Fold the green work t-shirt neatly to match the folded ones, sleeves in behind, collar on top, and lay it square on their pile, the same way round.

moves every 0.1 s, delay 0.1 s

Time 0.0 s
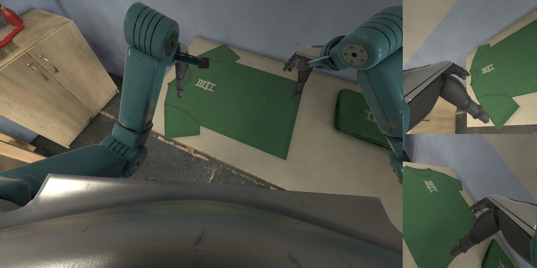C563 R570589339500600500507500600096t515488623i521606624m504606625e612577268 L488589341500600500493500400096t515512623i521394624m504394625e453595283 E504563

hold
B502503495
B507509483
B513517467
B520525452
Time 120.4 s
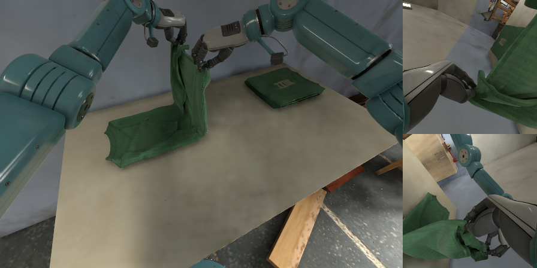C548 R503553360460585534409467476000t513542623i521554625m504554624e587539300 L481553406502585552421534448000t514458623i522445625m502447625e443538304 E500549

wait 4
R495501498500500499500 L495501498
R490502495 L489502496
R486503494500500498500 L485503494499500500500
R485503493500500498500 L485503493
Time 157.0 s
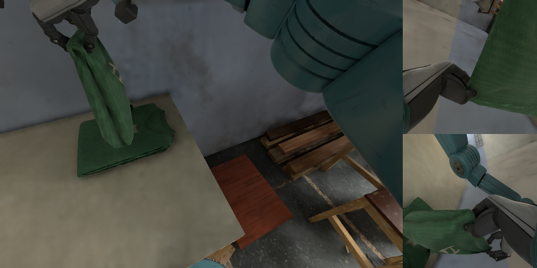C549 R440533338476588542404486474004t514541622i519560624m504560625e534512293 L416533384487587547417517447002t515461623i522444625m503443625e404534294 E500549

hold
hold
hold
hold
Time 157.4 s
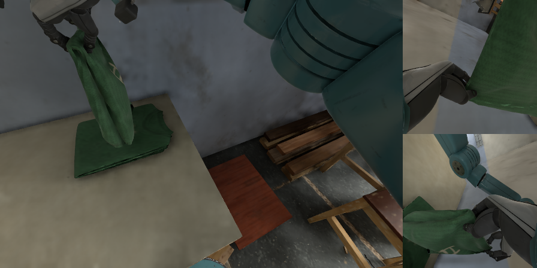C548 R440533338476588542404486474004t514541622i519560624m504560625e534512294 L417533384487587547417517447002t515461623i522444625m503443625e404534294 E500549

hold
hold
hold
hold
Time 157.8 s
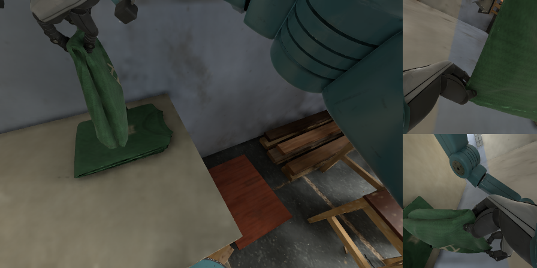C548 R440533338476588542404486474004t514541622i519560624m504560625e534512294 L416533384487587547417517447002t515461623i522444625m503443625e404534294 E500549

hold
hold
hold
hold
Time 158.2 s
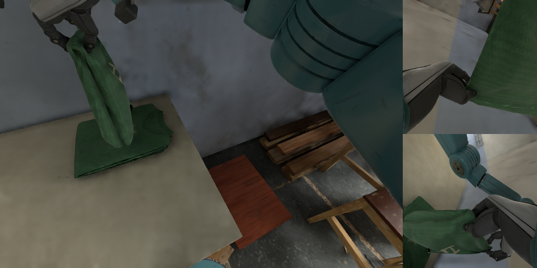C548 R440533338476588542404486474004t514541622i519560624m504560625e534512294 L416533384487587547417517447002t515461623i522444625m503443625e404534294 E500549

R504500501 L504500501
R507500501 L508500502
R510500502 L511500502501500499500
R512500503501501499500 L511500503
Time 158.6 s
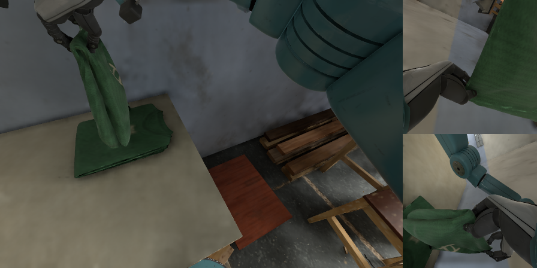C548 R443533339476588542404486474004t514541622i519560624m504560625e537512295 L419533385488587548417518447002t515461623i522444625m503443625e405535294 E500549

R513500503 L512500503501500499500
R514499503 L514499503501501499500
R515499503 L516500504501501499500
R515499504501500499500 L516500505
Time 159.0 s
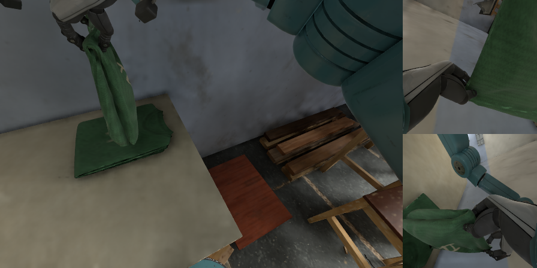C548 R449533340477587543404488474004t514541622i519560624m504560625e543512297 L425533387490587549417519448002t515461623i522444625m503443625e407536296 E500549

R516500504 L516500505501500499500
R517500504501501499500 L517499504501500498500
R517500505 L518500505501501498500
R517499505501501499500 L519500506501501498500
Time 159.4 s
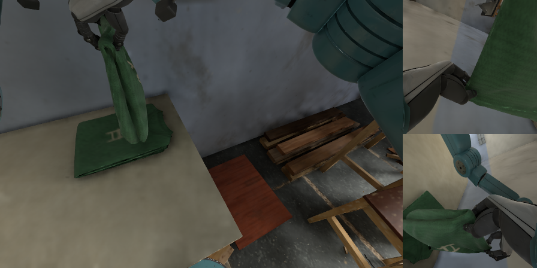C548 R456533342479587545404489475004t514541622i519560624m504560625e549512298 L432533389492586550417522448002t515461623i522444625m503443625e411536297 E500549

R518499505e515495501 L519500506
R519499506501501499500 L519500506502500499500
R519500506 L519499506502500499500
R518500507500500499500 L518500507502501498500
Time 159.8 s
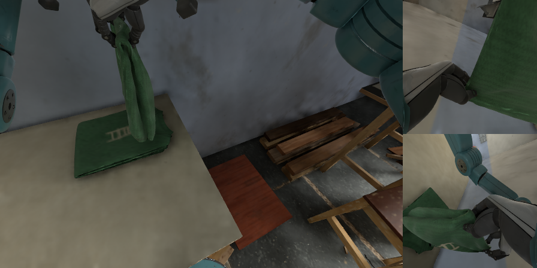C548 R464533344480587546403491476004t514541622i519560624m504560625e556510298 L441533391493586551417524449002t515461623i522444625m503443625e415536299 E500549

R517500507501500498500 L518500507
R516501507501500498500 L518500507
R517501506501500498500 L518500507501500499500
R516502506501500497500 L517502507
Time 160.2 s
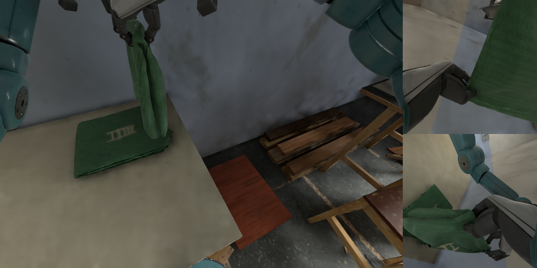C548 R471533347482587547403493476004t514541622i519560624m504560625e561511299 L448533394495585552417526450002t515461623i522443625m503443625e420535301 E500549

R515502506 L516504507500500499500
R514503506501501498500 L515503506500500499500
R514503506501500498500 L515503506501500499500
R514503505501500498500 L514502506501500499500
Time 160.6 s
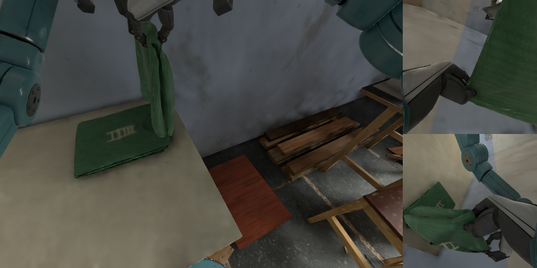C548 R477534350485586548403497476004t514541622i519559624m504560625e564512299 L455534397496585553418528450002t514461623i522443625m503443625e424534302 E500549

R512502505501500498500 L512503505
R511502504 L511502504
R509502504500500498500 L510502504501500499500
R507502503e504497498 L508502504
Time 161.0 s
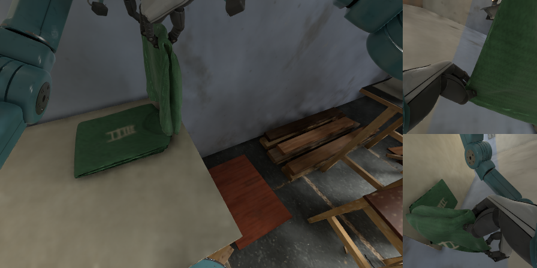C548 R482535352487586549403499476004t514541622i519559624m504560625e567513299 L460535399497585553418529450002t514461622i522443625m503443625e428534303 E500549

R504501502 L504502502
R502500500 L502500500
hold
hold
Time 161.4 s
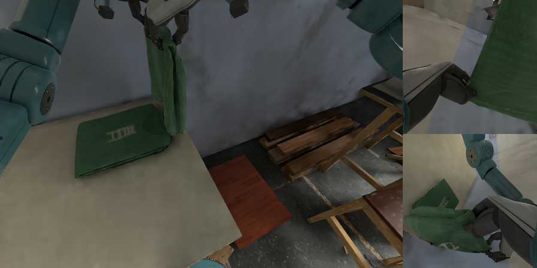C548 R483536353488586549403500476004t514541622i519559624m504560625e568513299 L461536400498584553418529450002t514461622i522443625m503443625e429534303 E500549

hold
hold
hold
hold
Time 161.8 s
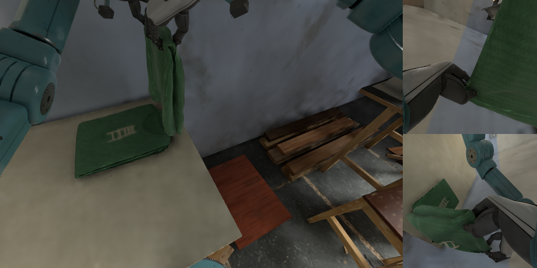C548 R483536353488586549403500476004t514541622i519559624m504560625e568513299 L461536400498584554418529450002t514461622i522443625m503443625e429534303 E500549

hold
hold
hold
hold
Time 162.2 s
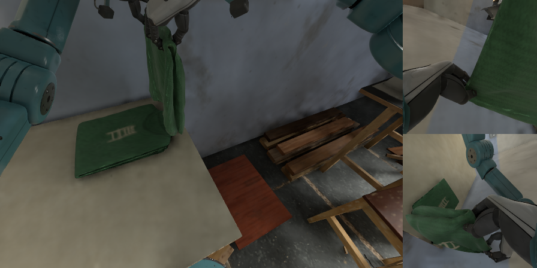C548 R483536353488586549403500476004t514541622i519559624m504560625e568513299 L461536400498584554418529450002t514461622i522443625m503443625e429534303 E500549

hold
hold
hold
hold
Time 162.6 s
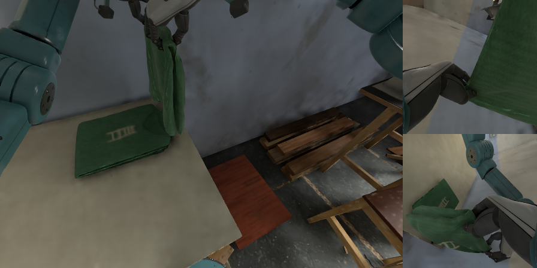C548 R483536353488586549403500476004t514541622i519559624m504560625e568513299 L461536400498584554418529450002t514461622i522443625m503443625e429534303 E500549

hold
hold
R499503500501500500500 L499503500
R498506500 L498507501
R497509501501500499500 L497509501
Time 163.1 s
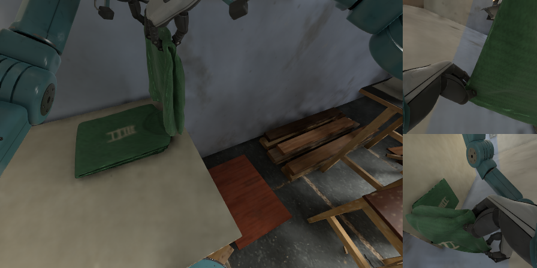C548 R483538353488586549403500476004t514541622i519559624m504560625e568513300 L461538400498584554418529450002t514461622i522443625m503443625e429535303 E500549

R497509501 L496509500
R496508499500500499500 L496508499
R496508498 L495508499
R494508498 L494508498499500500500
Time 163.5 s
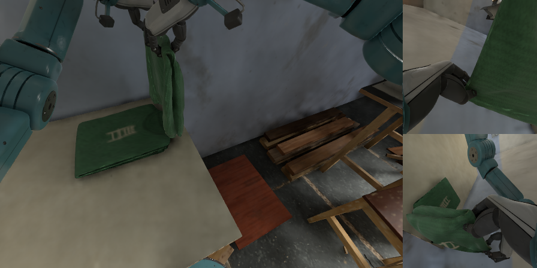C548 R481541353489586550403501476004t514540622i519559624m504560625e567515300 L459541400498584553418529450002t514461622i522443625m503443625e427539302 E500549

R492508498 L492508497
R490507496500500499500 L490508496
R489507495 L488508496
R488507495499500500500 L488507496499500499500
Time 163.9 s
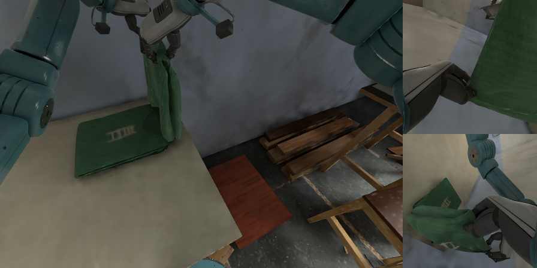C548 R477545351490586549403502476004t514540622i519559624m504560625e565516300 L455545399498585553418529450002t514461622i522443625m503443625e423542302 E500549

R487508495 L487508495
R487509495 L487508495
R487509494 L487509495
R487509494499501500500 L487509495
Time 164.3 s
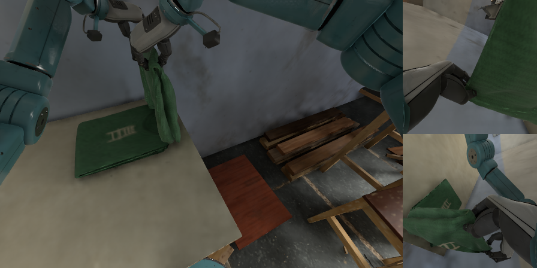C548 R473548350489587549403502476004t514541622i519559624m504560625e562517301 L450548397498585552418529450002t514460622i522443625m503443625e420545300 E500549

R487510495 L488511495499500500500
R488511495499500500500e492501500 L487511495
R488511495e490499500 L488511495
R488510495e492502500 L487510494499500499500
